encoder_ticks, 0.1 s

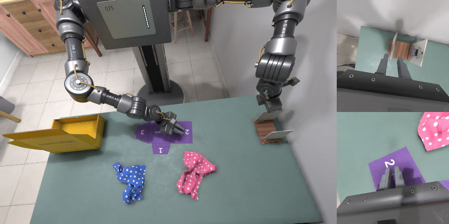R joints 75 -5 -114 73 -23 -9 -91, 517 187 17, 17 62 -76, 96 -27 0, 12. L joints 114 54 -138 92 -75 -5 35, 490 584 162, 0 38 -93, 100 2 1, 26. Torso joints 652. Camera 819 200 813, -47 -9 -88, 3 99 -11
2899,1987,749,2878,1783,1941,1013,12,3351,2667,482,3095,1197,1990,2448,26,652

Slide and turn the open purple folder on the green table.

2897,1982,748,2871,1779,1939,1016,12,3349,2666,482,3092,1198,1991,2446,26,651
